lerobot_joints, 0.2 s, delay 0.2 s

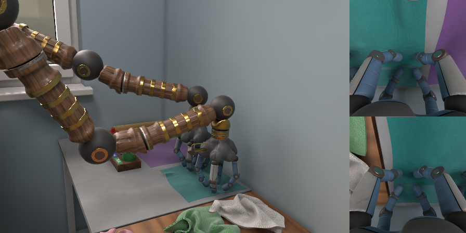R joints -1 27 23 84 -11 -109 -54, 695 -405 799, -1 0 -100, 86 52 -1, 44, tips 0 -32 179, 32 0 179, 0 32 179, -32 0 179. L joints -33 61 -18 21 15 -81 -19, 740 -240 798, 0 1 -100, -52 85 1, 45, tips 0 33 179, 32 -1 178, 0 -32 179, -32 0 179. Torso joints 394. Base. Camera -48 -1023 1341, 63 72 -30, 76 -65 3
{"right_j1.pos": -1.1, "right_j2.pos": 26.9, "right_j3.pos": 22.7, "right_j4.pos": 84.4, "right_j5.pos": -10.9, "right_j6.pos": -109.1, "right_j7.pos": -54.1, "right_grip.pos": 23, "right_thumb_x.pos": 0.0, "right_thumb_y.pos": -31.7, "right_thumb_z.pos": 179.0, "right_index_x.pos": 32.3, "right_index_y.pos": 0.3, "right_index_z.pos": 179.0, "right_middle_x.pos": 0.1, "right_middle_y.pos": 32.1, "right_middle_z.pos": 178.9, "right_ring_x.pos": -32.0, "right_ring_y.pos": 0.2, "right_ring_z.pos": 179.0, "left_j1.pos": -33.1, "left_j2.pos": 61.0, "left_j3.pos": -18.1, "left_j4.pos": 20.9, "left_j5.pos": 15.3, "left_j6.pos": -80.9, "left_j7.pos": -18.9, "left_grip.pos": 23, "left_thumb_x.pos": 0.0, "left_thumb_y.pos": 32.7, "left_thumb_z.pos": 179.2, "left_index_x.pos": 31.6, "left_index_y.pos": -0.8, "left_index_z.pos": 178.5, "left_middle_x.pos": -0.1, "left_middle_y.pos": -31.7, "left_middle_z.pos": 178.6, "left_ring_x.pos": -32.0, "left_ring_y.pos": 0.0, "left_ring_z.pos": 178.7, "t1.pos": 394.0, "forward.pos": 0.0, "left.pos": 0.0, "turn_left.pos": 0.0}

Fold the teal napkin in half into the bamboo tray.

{"right_j1.pos": -0.3, "right_j2.pos": 29.1, "right_j3.pos": 22.5, "right_j4.pos": 80.8, "right_j5.pos": -11.9, "right_j6.pos": -112.0, "right_j7.pos": -54.5, "right_grip.pos": 23, "right_thumb_x.pos": 0.0, "right_thumb_y.pos": -31.8, "right_thumb_z.pos": 179.9, "right_index_x.pos": 32.1, "right_index_y.pos": 0.2, "right_index_z.pos": 179.0, "right_middle_x.pos": 0.1, "right_middle_y.pos": 32.7, "right_middle_z.pos": 179.0, "right_ring_x.pos": -31.5, "right_ring_y.pos": 0.2, "right_ring_z.pos": 179.0, "left_j1.pos": -33.9, "left_j2.pos": 64.0, "left_j3.pos": -17.5, "left_j4.pos": 14.5, "left_j5.pos": 16.4, "left_j6.pos": -78.8, "left_j7.pos": -20.3, "left_grip.pos": 23, "left_thumb_x.pos": 0.0, "left_thumb_y.pos": 31.6, "left_thumb_z.pos": 179.2, "left_index_x.pos": 32.4, "left_index_y.pos": -0.3, "left_index_z.pos": 178.6, "left_middle_x.pos": 0.0, "left_middle_y.pos": -32.2, "left_middle_z.pos": 178.7, "left_ring_x.pos": -32.1, "left_ring_y.pos": -0.1, "left_ring_z.pos": 178.7, "t1.pos": 394.6, "forward.pos": -0.1, "left.pos": 0.0, "turn_left.pos": 0.0}
